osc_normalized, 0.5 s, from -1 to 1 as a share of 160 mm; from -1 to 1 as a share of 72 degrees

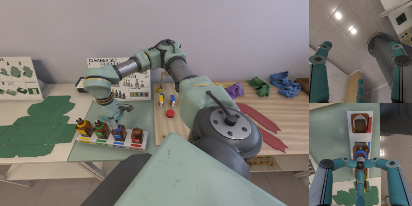R 413 -201 179, 0 0 -100, 1 100 0, 18, tips 0 -18 132, 14 9 133, -15 8 133. L 304 430 348, 0 0 -100, 50 -87 0, 142, tips 0 82 147, 71 -41 147, -71 -41 147. Base. Head -52 47. Camera 74 -61 659, 41 -54 -74, -79 -61 0

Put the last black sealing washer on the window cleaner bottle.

[-0.001, -0.001, -0.080, 0.000, 0.000, 0.000, 0.95, 0.000, 0.000, 0.000, 0.000, 0.000, 0.000, 0.000, 0.000, 0.000, 0.000, 0.000, 0.000, 0.000, 0.000, 0.000, -1.00, 0.000, 0.000, 0.000, 0.000, 0.000, 0.000, 0.000, 0.000, 0.000, 0.000, 0.000, 0.000, 0.000, 0.000]
